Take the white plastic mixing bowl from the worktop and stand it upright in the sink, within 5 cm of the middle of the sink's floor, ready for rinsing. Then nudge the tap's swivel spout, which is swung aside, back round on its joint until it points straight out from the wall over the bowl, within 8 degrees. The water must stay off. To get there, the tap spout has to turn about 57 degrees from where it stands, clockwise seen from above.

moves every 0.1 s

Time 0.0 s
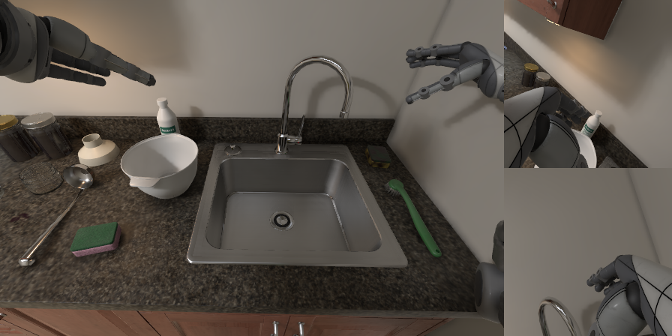C540 R588541372422542547529459586104t509490633i525612635m507613635r489613631e618610286 L452527338550554567582494443104t509510633i525388635m507387635r489387631e365513280

R500499499 L500499499
L496504501499499500500t501496501i500504501m500504500r500504500
L491511504497497499500t501493501i500507501m500507500r500507500
L484520510494495498500t502490500i500510500m500510500r500510500
L478529515491493498500t502490500i500510500m500511500r500511500
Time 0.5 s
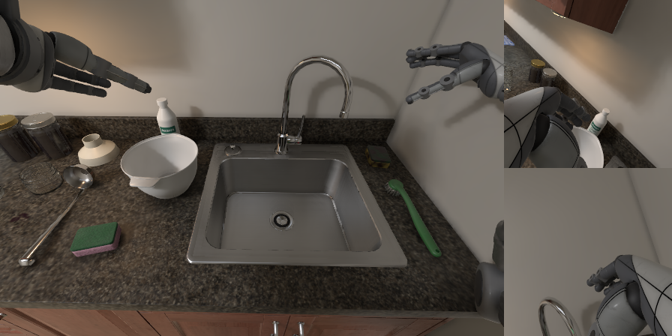C540 R588541373422542547529459586104t509490633i525612635m507613635r489613631e618610286 L447533341548558566585489448088t510501634i525397636m506396635r489396631e363515279

L473536519489491498500t502490500i500510500m500511500r500511500
L470540520487490497500t502490500i500510500m500511500r500511500
L469542521487490497500t502490500i500510500m500511500r500511500
L469542521487490497500t502490500i500510500m500511500r500511500
L469541521487490497500t501491500i500504500m500505500r500505500
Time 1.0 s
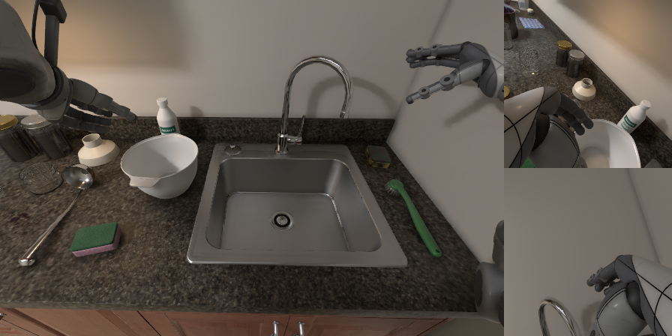C540 R588541373422542547529459586104t509490633i525612635m507613635r489613631e618610286 L431556352541570559591474468057t513486634i525413636m506413635r489413631e359523277

L469541521487490497500t501497500i500504500m500505500r500505500
L469542522488490498500t500497500i500504500
L469542522488489498500t500498500m500502500e501512509
L471540521488490497500t501489499i500508499m500504499e502514511
R500499498 L473536519489491497500t500501500i500501500m500501500e503514512
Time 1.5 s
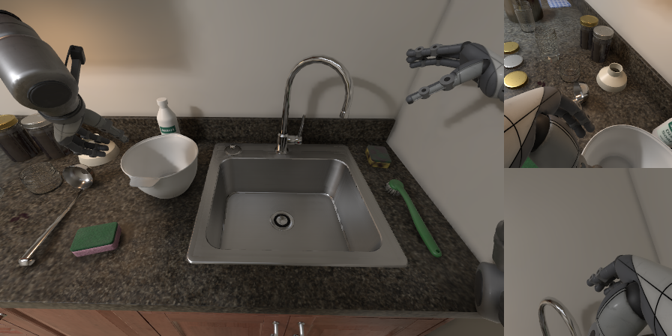C540 R588541372422542547529459586104t509490633i525612635m507613635r489613631e618610286 L415578364536580548593464491042t514477634i525420635m506418635r489416631e358531279

L477530515491492498500t500502500i500499500
L483521511493494499500m500498500
L491511506m500499500
L497504501499499500500
hold
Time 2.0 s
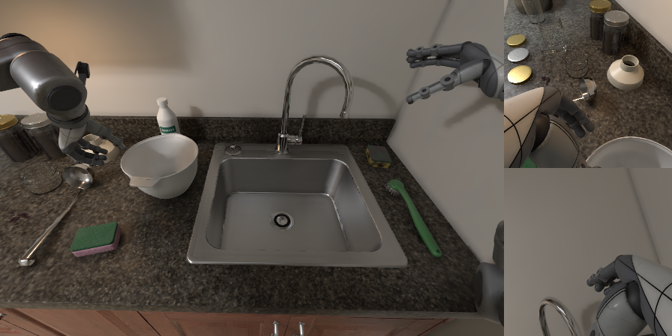C540 R588541372422542547529459586104t509490633i525612635m507613635r489613631e619610286 L409587368534584543593462501048t513482634i525417636m506417635r489416631e359535282

hold
hold
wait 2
L501498499
L501498498
hold
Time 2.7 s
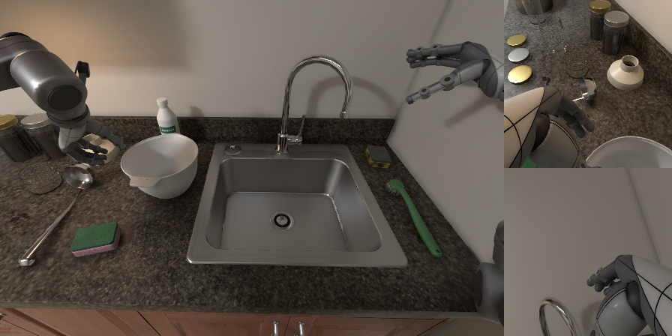C540 R588541372422542547529459586104t509490633i525612635m507613635r489613631e619610286 L409586368534584543593462501048t513482634i525417636m506417635r489416631e359535283

hold
L500500499i500501500
L500505502t501496500i500505500m500504500r500504500
L501512505t501495500i500506500m500505500r500505500
L501520507i500506500m500505500r500505500
L501525509t501496500i500506500m500505500r500505500
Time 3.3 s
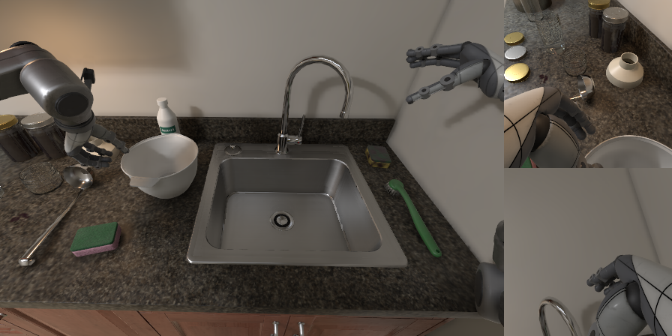C540 R588541372422542547529459586104t509490633i525612635m507613635r489613631e619610286 L409591370534584543593462501039t514478634i525423636m506421635r489421631e360537284

L501526509t501497500i500506500m500505500r500505500
L501523508t501497500i500506500m500505500r500505500
L501520507t501497500i500506499m500505500r500505500
L500517506t501497500i500506499m500505500r500505500
L500514504t501496500i500505500m500505500r500505500
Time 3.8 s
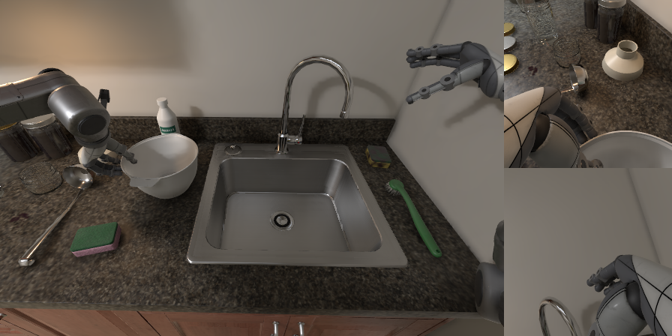C540 R588541372422542547529459586104t509490633i525612635m507613635r489613631e619610286 L410603375534584543593462501026t515473634i525432635m506429635r489429631e361543288

L501511503i500504500m500505500r500505500
L500506501t501496500i500504500m500505500r500505500
Lt501496500i500505500m500505500r500505500
Lt501496500m500505500r500505500
Lt501496500i500504500m500505500r500505500
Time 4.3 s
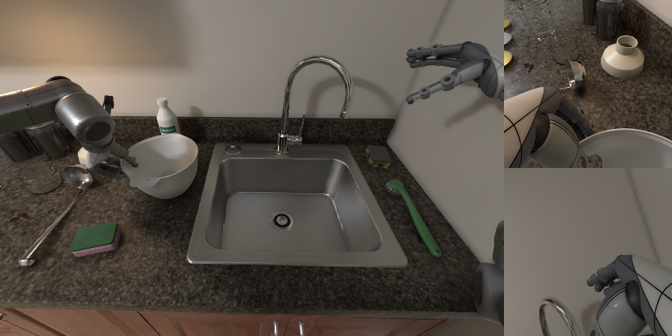C540 R588541372422542547529459586104t509490633i525612635m507613635r489613631e619610286 L410607376534584543593462501013t516468634i525439635m506437635r489436631e362544289

L501499499t501496500i500505500m500505500r500505500
L501500499t501496500i500505500m500505500r500505500
L500500499t501496500i500504500m500505500r500505500
Lt501496501m500504500
Lt501496501i500500499
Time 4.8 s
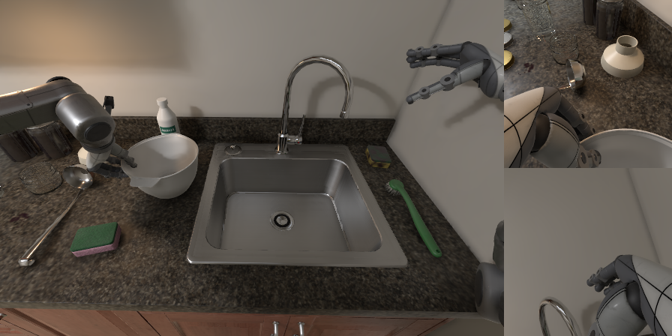C540 R588541372422542547529459586104t509490633i525612635m507613635r489613631e619610286 L410607376534584543593462501002t516462634i525444636m506444635r489444632e362545289

L500500499t500496499i499503499m500501499r500503500
Lt501485494i498509496m500504497r500505500
L500499499t503475489i496515494m500507496
L500492499t503473488i496516493m499508496
L501483498t503473488i497517493m499508496r500505498
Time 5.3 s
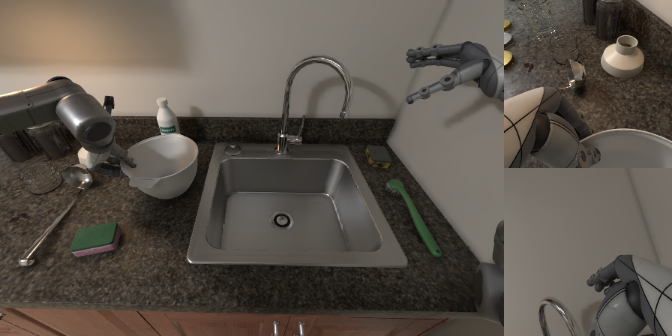C540 R588541372422542547529459586104t509490633i525612635m507613635r489613631e619610286 L410606376533584543593462501000t517459634i522446635m507445635r489448632e362544289

L504474498t503473488
L508470498t502473488r500505497
L509473498t502473488
L509480498t502473488r500504498
L505489498t502473488m500507497
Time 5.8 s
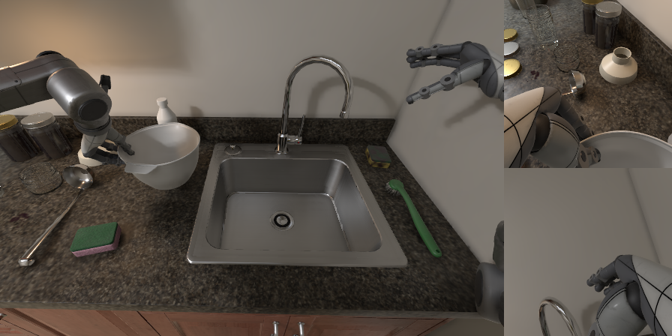C540 R588541372422542547529459586104t509490633i525612635m507613635r489613631e618610286 L413594376533584543593463501000t517460634i522447635m506446634r489449631e363540290

Lt502472488
Lt502473488
Lt502472488
L502498499t501472488
L510498499500501499500t501472488
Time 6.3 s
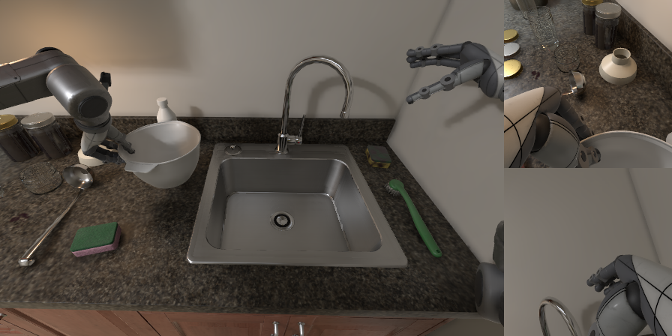C540 R588541372422542547529459586104t509490633i525612635m507613635r489613631e619610286 L413594375533584543593463501000t517460634i522447635m507446635r488449631e363540291

L521498498t501472488
L535499498500503499500t501472488
L546499498500504499500t501472488i499515493
L554499497500504499500t501472488
L557498497500504499500t501472487
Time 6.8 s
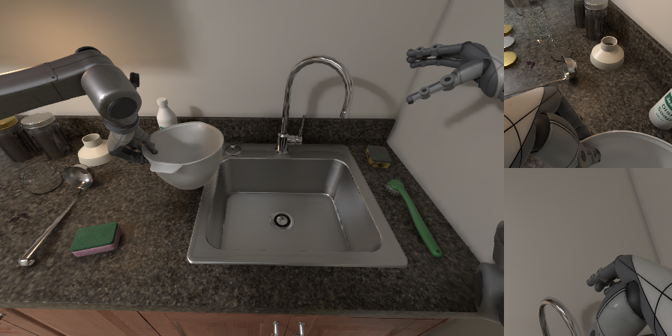C540 R588541372422542547529459586104t509490633i525612635m507613635r489613631e619610286 L432594375536584541593462497000t517460634i520446635m507446635r488449631e371542301

L558498497500505499500t500472488i501517492
L557498497500505499500t500472488i501518492r500502499e536501532
L557499497500505499500t500472487i500517492
L557498497500505499500t500472487i498513494r501504498
L557499497500505499500t500472487i497510495r501506497
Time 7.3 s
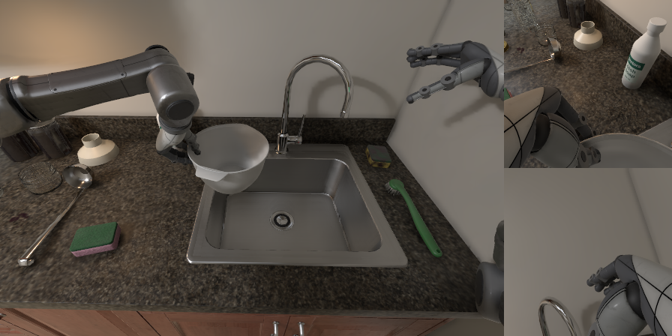C540 R588540372422542547529459586104t509490633i525612635m507613635r489613631e618609286 L463593374539584538592463489000t517460634i526449635m507446635r488448632e390542318

L557499497501504499500t500472487i496508496
L557501497501504499500t500472487i496509496
L555505497500505498500t500473487i496511495
L550515497500504498500t499473488i497513494
L543524498500503499500t499473488
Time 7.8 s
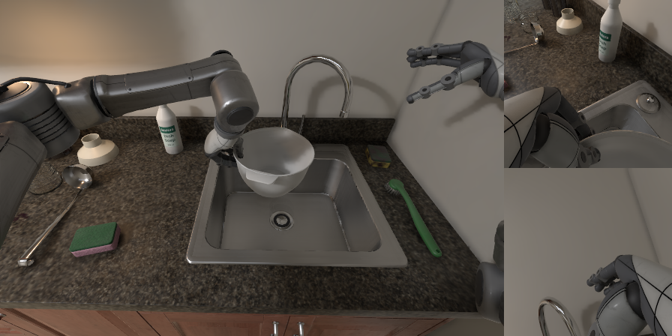C540 R587541372422542547529459586104t509490633i525612635m507613635r489613631e618609286 L492597373542584535591462482000t517460633i524447635m507446635r489448631e413545329

L532534498500503499500t499473488
L522541498t499473488
L511545498t499473488
L504546498501501499500t499473488
L499546498t499473488
